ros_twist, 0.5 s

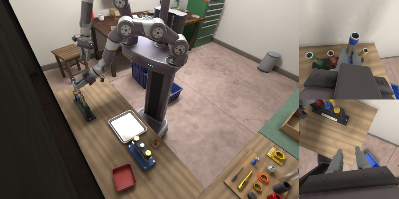R 305 -392 1020, 32 9 -94, 28 -96 1, 36. L 491 -250 957, 70 -44 -56, -53 -85 0, 16. Base. Camera 884 521 1625, -62 -36 -70, -57 81 9

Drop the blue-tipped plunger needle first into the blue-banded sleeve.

right_twist: {linear: {x: 0.000, y: 0.000, z: 0.000}, angular: {x: 0.00, y: 0.00, z: 0.00}}
right_gripper: {position: 0.036}
left_twist: {linear: {x: 0.002, y: 0.001, z: -0.082}, angular: {x: 0.00, y: 0.00, z: 0.00}}
left_gripper: {position: 0.000}
cmd_vel: {linear: {x: 0.000, y: 0.000}, angular: {z: 0.000}}
